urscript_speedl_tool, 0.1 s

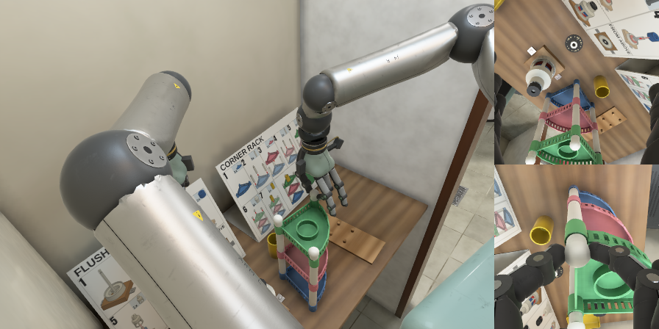R 104 635 614, 1 100 -2, 65 -3 -76, 17, tips 0 -18 143, 23 78 145, 0 17 145, -23 78 145. L -217 539 519, 0 100 -1, -3 1 100, 126, tips 0 76 145, 23 -74 147, 0 -74 147, -23 -74 147. Base. Camera 916, -8 64 76, 99 12 0

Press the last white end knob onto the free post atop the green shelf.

speedl(in_tool([0.000, 0.000, 0.000, 0.00, 0.00, 0.00]), a=5) # right
rq_move(252) # right
set_thumb([0.000, 0.000, 0.000]) # right
set_index([0.000, 0.000, 0.000]) # right
set_middle([0.000, 0.000, 0.000]) # right
set_ring([0.000, 0.000, 0.000]) # right
speedl(in_tool([0.000, 0.000, 0.000, 0.00, 0.00, 0.00]), a=5) # left
rq_move(0) # left
set_thumb([0.000, 0.000, 0.000]) # left
set_index([0.000, 0.000, 0.000]) # left
set_middle([0.000, 0.000, 0.000]) # left
set_ring([0.000, 0.000, 0.000]) # left
set_base([0.000, 0.000, 0.00])
